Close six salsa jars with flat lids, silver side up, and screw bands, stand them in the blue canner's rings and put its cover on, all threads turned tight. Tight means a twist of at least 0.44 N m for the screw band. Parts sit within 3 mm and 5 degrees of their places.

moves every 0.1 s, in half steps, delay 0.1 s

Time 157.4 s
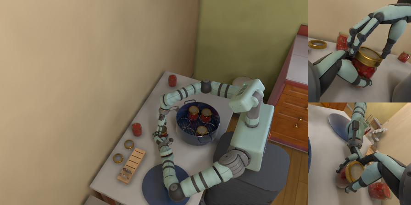C549 R501854498500600500472500404076t513495605i518584605m504584605e571814545 L501868498536542584592500460059t513496605i518425605m504423605e519828383

R503496499502430501500
R503496499502440501500
R504496500502454501500
R507498500502478501500
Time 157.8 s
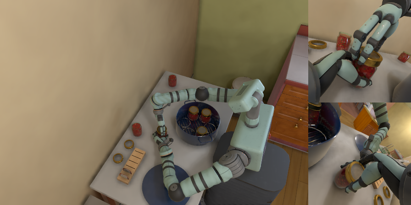C549 R501854498500600498523498403076t513495605i518584605m504584605e564809526 L501868498536542584592500460059t513496605i518425605m504423605e519828383

hold
hold
hold
hold
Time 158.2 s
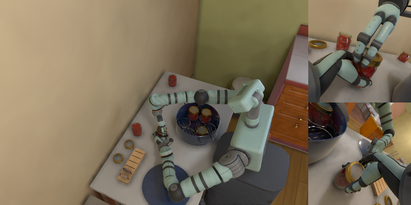C549 R501854498500600499529499404076t513495605i518584605m504584605e564808524 L501868497536542584592500460059t513496605i518425605m504423605e519828383

R505496499502504501500t500503500i500497500m500497500
R505496499502510501500t500508500i500492500m500492500
R506496501500520500500t500511500i500488500m500488500
R506496501500536500500t500511500i500489500m500488500
